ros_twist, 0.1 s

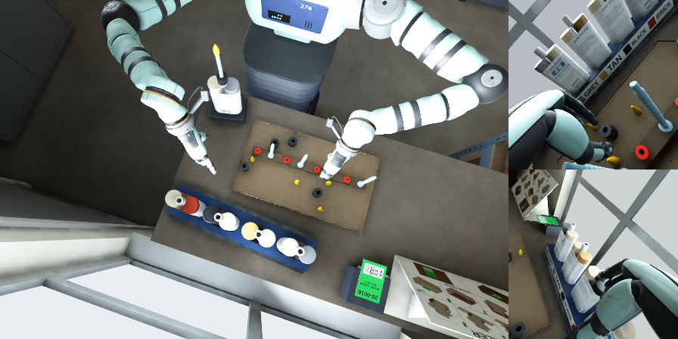R 567 -85 311, -13 22 -97, 86 52 0, 61, tips 13 -11 103, 13 89 104, 5 37 63. L 464 239 130, 0 -4 -100, -99 14 -1, 18, tips 13 -18 104, 13 -60 105, 5 -37 62. Base. Camera 721 90 1061, -20 -7 -98, -31 95 0

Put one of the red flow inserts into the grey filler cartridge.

right_twist: {linear: {x: 0.000, y: 0.000, z: 0.000}, angular: {x: 0.00, y: 0.00, z: 0.00}}
right_gripper: {position: 0.061}
right_thumb: {thumb_x: 0.000, thumb_y: 0.000, thumb_z: 0.000}
right_index: {index_x: 0.000, index_y: 0.000, index_z: 0.000}
right_middle: {middle_x: 0.000, middle_y: 0.000, middle_z: 0.000}
left_twist: {linear: {x: -0.039, y: -0.023, z: -0.138}, angular: {x: 0.09, y: 0.00, z: -0.02}}
left_gripper: {position: 0.018}
left_thumb: {thumb_x: 0.000, thumb_y: 0.000, thumb_z: 0.000}
left_index: {index_x: 0.000, index_y: 0.000, index_z: 0.000}
left_middle: {middle_x: 0.000, middle_y: 0.000, middle_z: 0.000}
cmd_vel: {linear: {x: 0.000, y: 0.000}, angular: {z: 0.00}}
